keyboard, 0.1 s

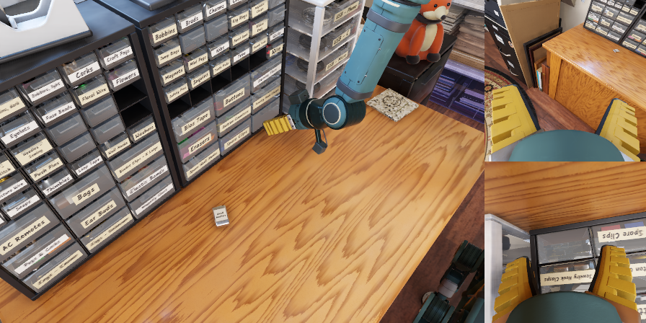R 79 585 662, -58 57 58, -71 0 -71, 76. L 396 404 -117, -85 48 22, 24 -3 97, 87. Camera 658, -3 75 66, 100 4 0

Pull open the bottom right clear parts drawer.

R> a4 f4 w6 x1
